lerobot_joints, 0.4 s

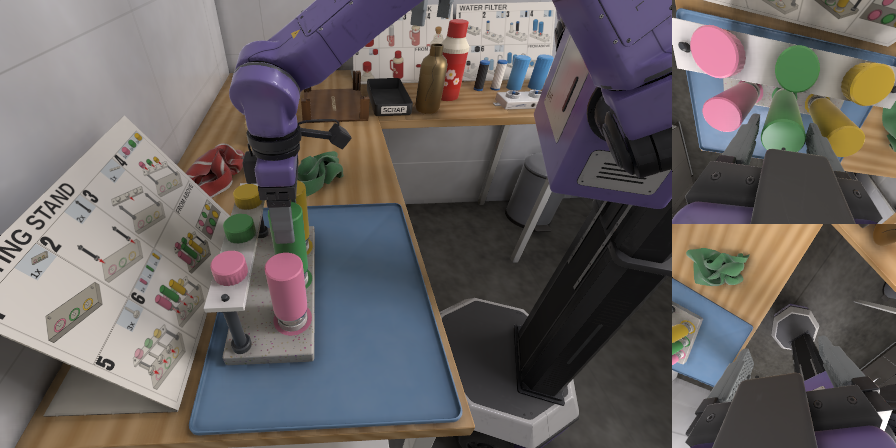R joints 154 34 59 105 105 110 -135, 394 -117 380, 0 0 -100, -41 -91 0, 94. L joints 143 -3 -22 92 36 -64 11, 530 368 176, 0 0 -100, 36 -93 0, 66. Torso joints 743. Camera 317 741 529, 25 -71 -66, -95 -32 -1
{"right_j1.pos": 154.4, "right_j2.pos": 33.8, "right_j3.pos": 59.4, "right_j4.pos": 104.9, "right_j5.pos": 105.5, "right_j6.pos": 110.2, "right_j7.pos": -135.2, "right_grip.pos": 100, "left_j1.pos": 143.0, "left_j2.pos": -2.6, "left_j3.pos": -21.8, "left_j4.pos": 92.0, "left_j5.pos": 35.6, "left_j6.pos": -64.3, "left_j7.pos": 11.4, "left_grip.pos": 70, "t1.pos": 742.8}

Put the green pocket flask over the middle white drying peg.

{"right_j1.pos": 154.4, "right_j2.pos": 33.8, "right_j3.pos": 59.4, "right_j4.pos": 104.9, "right_j5.pos": 105.5, "right_j6.pos": 110.2, "right_j7.pos": -135.2, "right_grip.pos": 100, "left_j1.pos": 144.1, "left_j2.pos": -2.7, "left_j3.pos": -22.0, "left_j4.pos": 91.9, "left_j5.pos": 35.7, "left_j6.pos": -65.6, "left_j7.pos": 12.0, "left_grip.pos": 70, "t1.pos": 742.8}
